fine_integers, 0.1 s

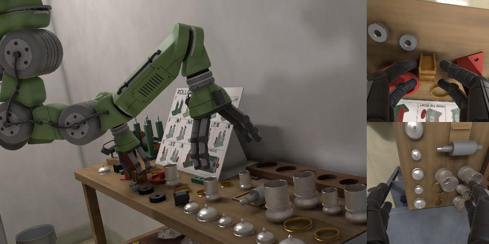R 380 -500 183, 14 -15 -98, 99 1 14, 126, tips 18 -74 147, 18 74 147, -18 74 147, -18 -74 147. L 412 86 36, 24 2 -97, -7 100 0, 37, tips 18 26 146, 18 -27 146, -18 -27 146, -18 26 147. Base. Camera -195 -1342 430, 49 86 -16, 84 -51 -17
38028,-49971,18309,20722,20756,-39,12610,1842,-7385,14667,1842,7367,14672,-1842,7368,14672,-1842,-7368,14672,41150,8578,3598,-1067,28981,181,3676,1848,2622,14641,1842,-2654,14635,-1842,-2687,14608,-1842,2612,14670,0,0,0

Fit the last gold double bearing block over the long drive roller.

38041,-49973,18301,20723,20757,-39,12610,1842,-7381,14668,1842,7362,14674,-1842,7362,14675,-1842,-7362,14675,40958,8566,3526,-592,29000,129,2775,1848,2122,14641,1842,-2177,14644,-1842,-2301,14615,-1842,2069,14624,-3,9,3
